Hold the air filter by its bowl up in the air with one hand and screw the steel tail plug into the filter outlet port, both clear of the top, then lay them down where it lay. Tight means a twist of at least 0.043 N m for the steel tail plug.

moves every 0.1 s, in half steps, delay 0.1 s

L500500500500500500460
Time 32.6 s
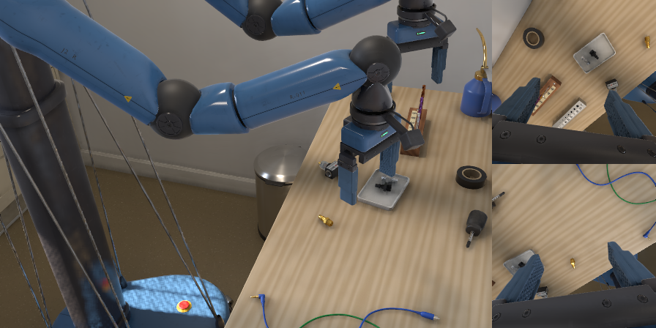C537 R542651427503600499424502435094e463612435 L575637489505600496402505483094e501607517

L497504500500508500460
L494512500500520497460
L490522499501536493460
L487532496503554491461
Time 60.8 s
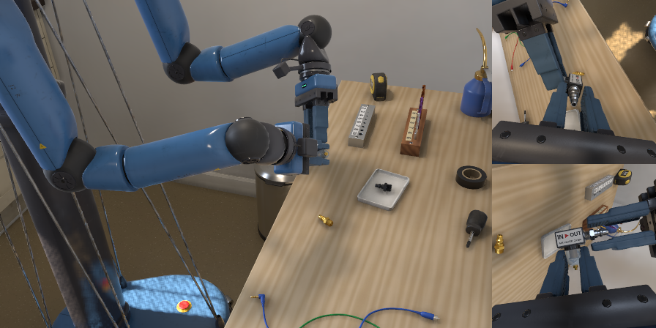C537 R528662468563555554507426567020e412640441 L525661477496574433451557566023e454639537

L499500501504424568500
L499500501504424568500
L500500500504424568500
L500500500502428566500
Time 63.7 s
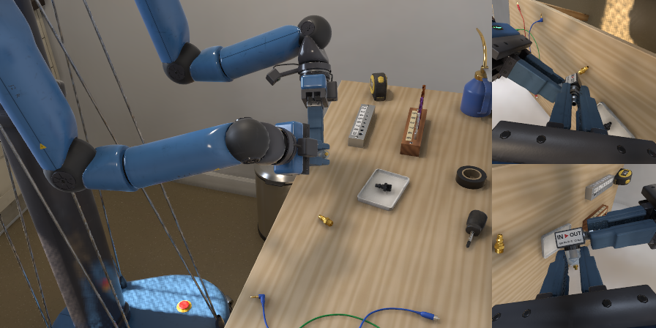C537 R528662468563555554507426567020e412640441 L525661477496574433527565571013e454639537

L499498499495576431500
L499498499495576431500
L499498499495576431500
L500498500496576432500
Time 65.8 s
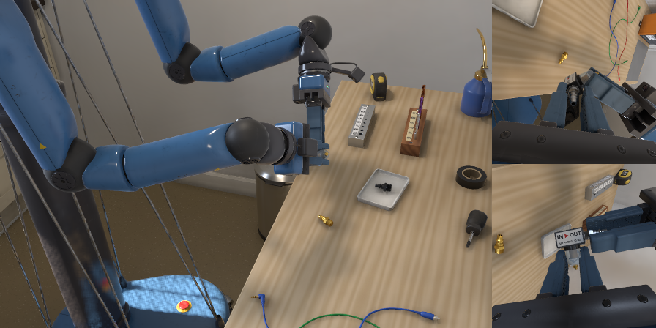C537 R528662468563555554507426567020e412640441 L525661476496574433473434429023e454639537

L497498500504434557500
L499500499504424565500
L500500500505424566500
L499498501504422568500
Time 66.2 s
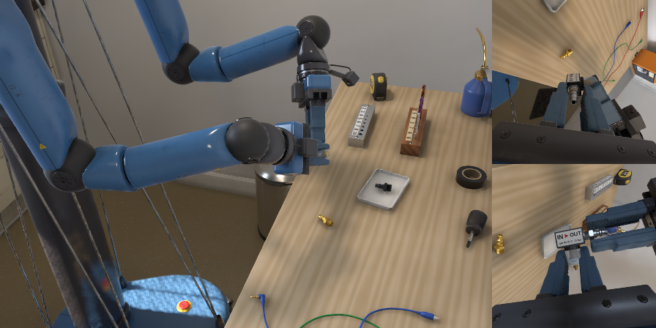C537 R528662468563555554507426567020e412640441 L525661476497574433524436427023e453639537

L500498500504422568500
L500498500502422566500
L500498500502424566500
L497500500501424568500
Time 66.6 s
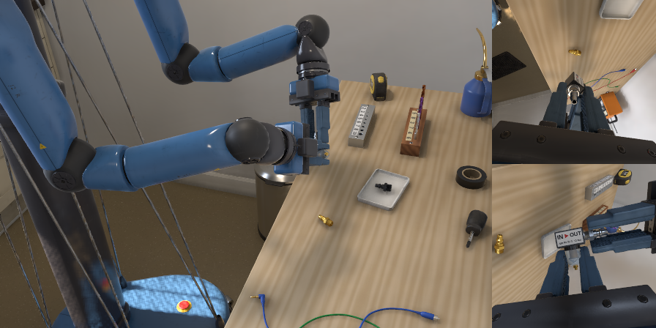C537 R528662468563555554507426567020e412640441 L525660476498575434586467461023e453640537

L500500500502422569500
L500500500504424568500
L500498500502424566500
L500498500501422568500
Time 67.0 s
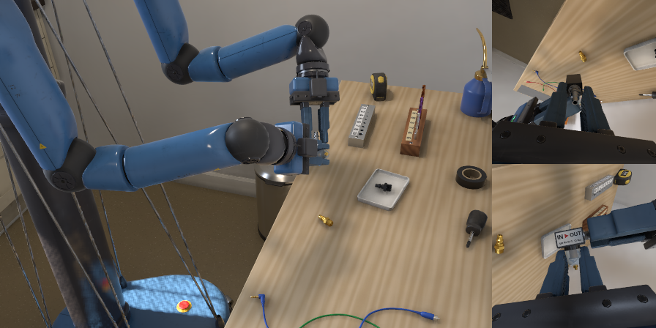C537 R528662468563555554507426567020e412640441 L525661476498575434597517517023e453639537

L500500500501422568500
L497500500501424568500
L497500500501424568500
L500498500501424568500
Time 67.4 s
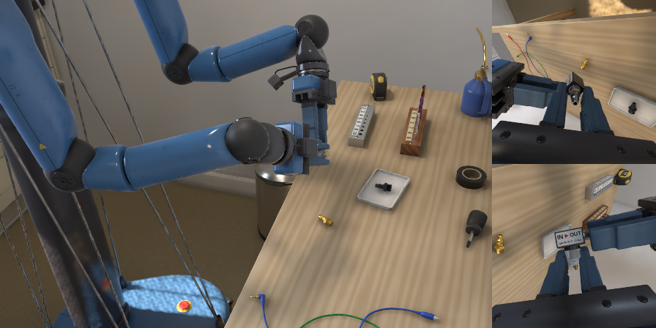C537 R528662468563555554507426567020e412640441 L525661476498575434552557563023e453640537

L500498500502424566500
L500500500504424568500
L500500500501424568500
L500500500501422568500
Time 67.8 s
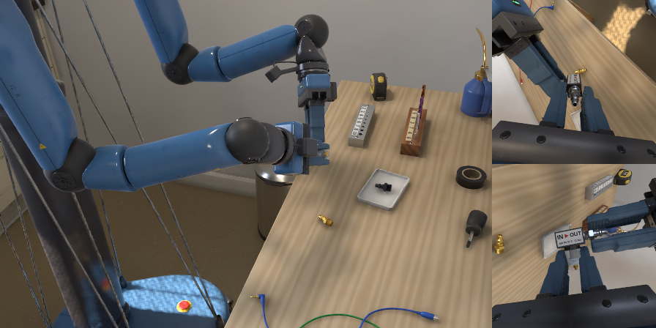C537 R528662468563555554507426567020e412640441 L525661476498575434477564574023e453640537

L499500501501422568500
L500498500502424566500
L500498500502424566500
L500500500501424568500
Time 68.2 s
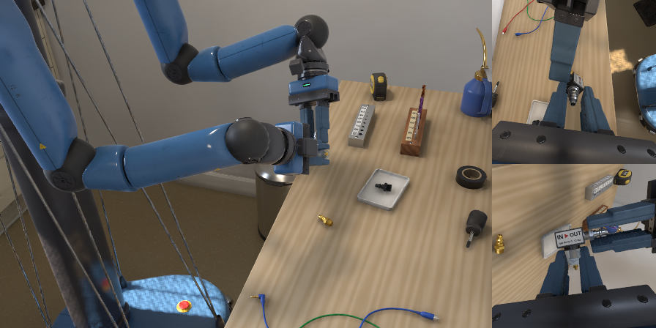C537 R528662468563555554507426567020e412640441 L525661476498575434415533540023e453640537

L499500499501426565500
L500498500502442549500
L499500501502462533500
L499500501500482517500
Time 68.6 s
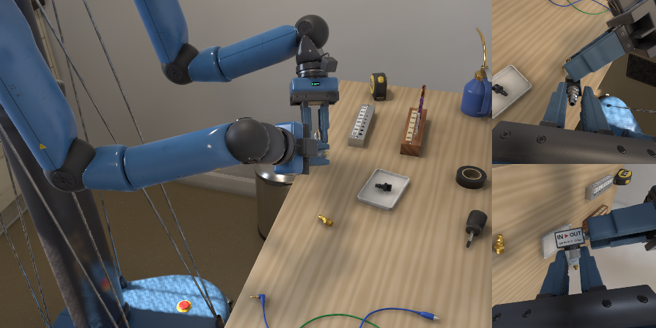C537 R528662468563555554507426567020e412640441 L525660476498575434401489490023e453640537

hold
hold
L500500500500500500486
hold
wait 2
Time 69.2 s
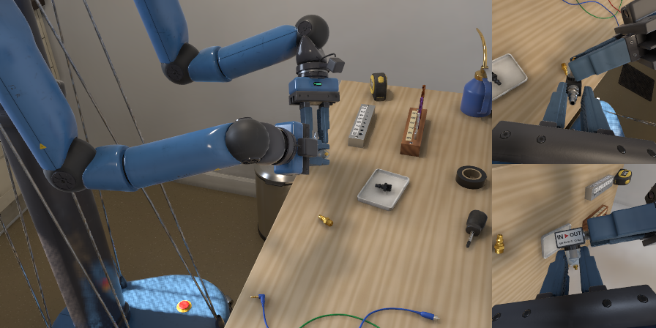C537 R528662468563555554507426567020e412640441 L525661477498575434403481482023e453640537

hold
L499498499
L499498499500506494500
L499498499498534470500
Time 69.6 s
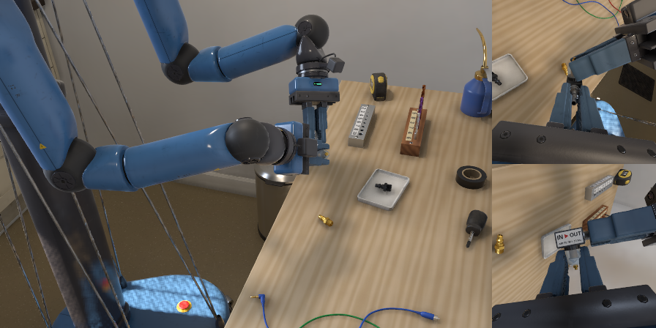C537 R528662468563555555507426567020e412640441 L525661477498575434403482482013e453640537

L499500499498562445500
L500500500499574435500
L500500500498576434500
L500500500498578434500
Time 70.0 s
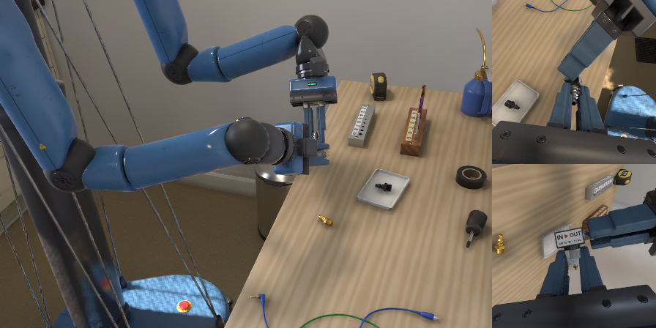C537 R528662468563555555507426567020e412640440 L525661476498575434404516521013e453640537

L499498499499578432500
L499498499499576432500
L499500499499578432500
L499500499499578432500
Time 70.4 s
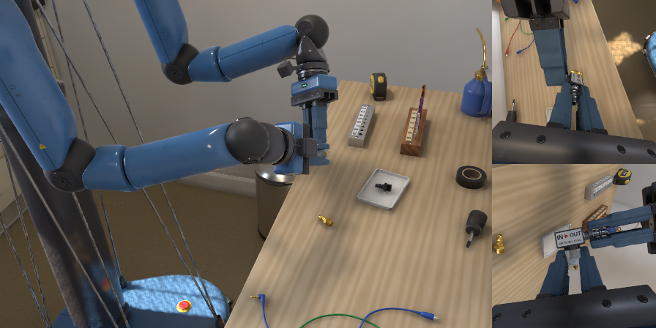C537 R528662468563555555507426567020e412640440 L525661476498575434450557566013e453640537

L500500500498578434500
L500498500498578434500
L500498500499576432500
L499500499498576431500
